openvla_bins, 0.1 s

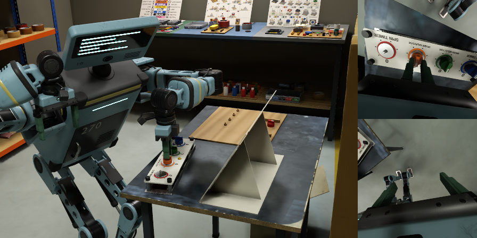R -366 33 1332, 3 93 37, -67 29 -68, 109. L -40 124 1555, 5 93 37, 25 -37 89, 18. Base. Camera 776, -4 -93 -37

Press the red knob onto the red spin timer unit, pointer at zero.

128 128 128 128 128 128 253 138 118 134 128 131 129 41 128 128 128
